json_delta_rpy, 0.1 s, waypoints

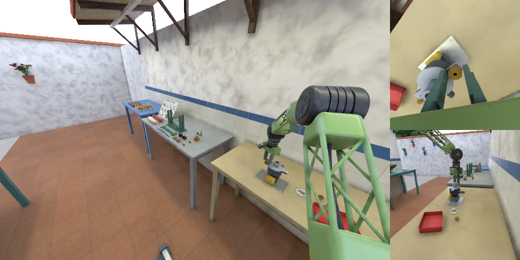R 924 241 131, 0 0 -100, 66 76 0, 34. Base. Camera 16 247 740, 74 51 -43, 57 -82 0

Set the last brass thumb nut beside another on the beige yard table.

{"arm": {"position": {"x": 0.0, "y": 0.6, "z": 0.0}, "rotation": {"roll": 0.0, "pitch": 0.0, "yaw": -1.0}}, "base": {"forward": 0.0, "left": 0.1, "turn_left": 0.0}}
